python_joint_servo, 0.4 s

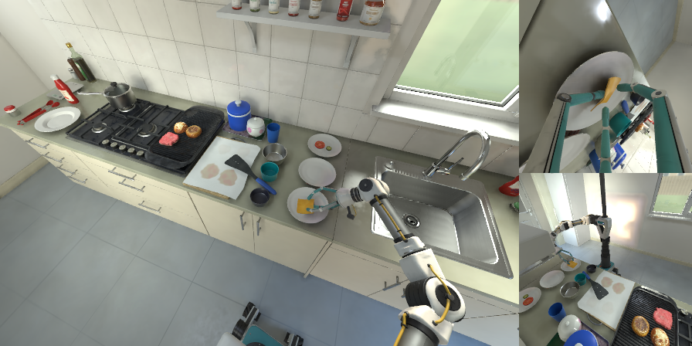R joints 92 22 -85 68 127 -72 -67, 662 81 933, -22 68 -70, -21 67 72, 35, tips 0 -6 200, 28 16 200, -28 16 200. Torso joints 296. Base. Camera 113 33 1815, 53 32 -79, 51 -86 0
arm.servo_j([1.601, 0.379, -1.480, 1.188, 2.216, -1.258, -1.174])
arm.gripper.move(0.035)
arm.move_thumb(0.000, -0.006, 0.200)
arm.move_index(0.028, 0.016, 0.200)
arm.move_middle(-0.028, 0.016, 0.200)
torso.move(0.296)
base.move(0.000, 0.000, 0.000)

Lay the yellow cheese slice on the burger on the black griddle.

arm.gripper.move(0.019)
arm.move_index(0.017, 0.010, 0.202)
arm.move_middle(-0.018, 0.010, 0.201)
